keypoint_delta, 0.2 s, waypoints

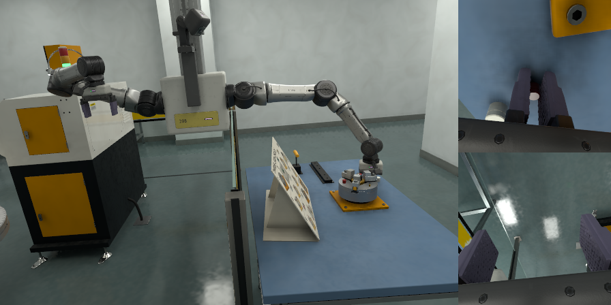R -508 165 1166, 0 100 0, -100 0 2, 94. L 601 614 1313, 0 100 1, -94 -1 34, 13. Base. Camera 628, -3 30 95, 100 9 0

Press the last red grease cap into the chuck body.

L500493500512501496488501504 B500500500
